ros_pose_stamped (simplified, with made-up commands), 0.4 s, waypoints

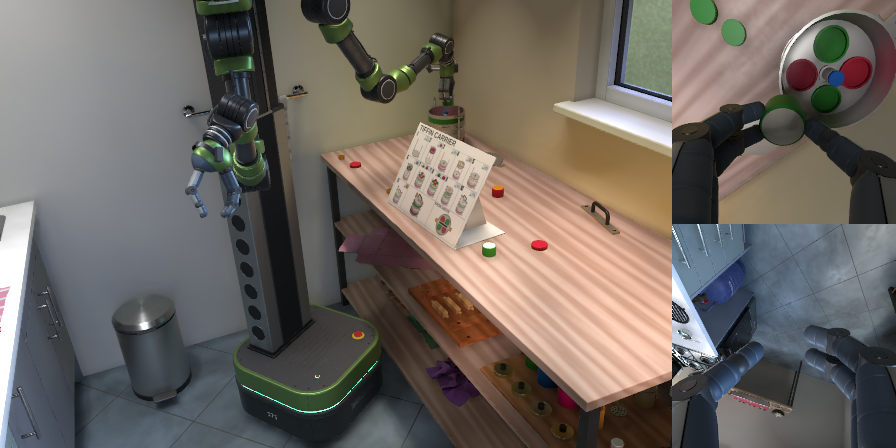R 351 -620 1180, 28 -42 -87, 36 88 -31, 36, tips 0 -27 145, 12 26 147, -12 26 147. L 211 811 1010, 0 0 -100, -13 99 -1, 32, tips 0 26 145, 12 -24 146, -12 -24 146. Base. Camera 1332 -1469 1762, -54 71 -45, 82 57 -9
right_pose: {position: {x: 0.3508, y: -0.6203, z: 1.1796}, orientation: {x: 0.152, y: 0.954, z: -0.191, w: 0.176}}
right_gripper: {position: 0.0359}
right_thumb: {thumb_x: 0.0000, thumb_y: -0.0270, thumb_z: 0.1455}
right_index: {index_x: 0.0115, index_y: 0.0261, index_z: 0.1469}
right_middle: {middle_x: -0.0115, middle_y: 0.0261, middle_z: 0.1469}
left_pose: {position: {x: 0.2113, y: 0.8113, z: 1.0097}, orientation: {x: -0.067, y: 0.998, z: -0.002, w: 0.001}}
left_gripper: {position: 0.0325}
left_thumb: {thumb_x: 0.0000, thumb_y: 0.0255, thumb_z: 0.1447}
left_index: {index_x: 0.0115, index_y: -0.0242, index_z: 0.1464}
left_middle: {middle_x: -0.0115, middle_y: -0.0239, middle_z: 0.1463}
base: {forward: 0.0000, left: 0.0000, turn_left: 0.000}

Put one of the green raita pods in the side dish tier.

right_pose: {position: {x: 0.3509, y: -0.6202, z: 1.1796}, orientation: {x: 0.152, y: 0.954, z: -0.191, w: 0.176}}
right_gripper: {position: 0.0360}
right_thumb: {thumb_x: 0.0000, thumb_y: -0.0272, thumb_z: 0.1459}
right_index: {index_x: 0.0115, index_y: 0.0260, index_z: 0.1470}
right_middle: {middle_x: -0.0115, middle_y: 0.0260, middle_z: 0.1470}
left_pose: {position: {x: 0.2103, y: 0.8829, z: 0.9692}, orientation: {x: -0.080, y: 0.997, z: 0.000, w: 0.001}}
left_gripper: {position: 0.0175}
left_thumb: {thumb_x: 0.0000, thumb_y: 0.0112, thumb_z: 0.1406}
left_index: {index_x: 0.0115, index_y: -0.0101, index_z: 0.1422}
left_middle: {middle_x: -0.0115, middle_y: -0.0119, middle_z: 0.1430}
base: {forward: 0.0002, left: -0.0001, turn_left: 0.000}
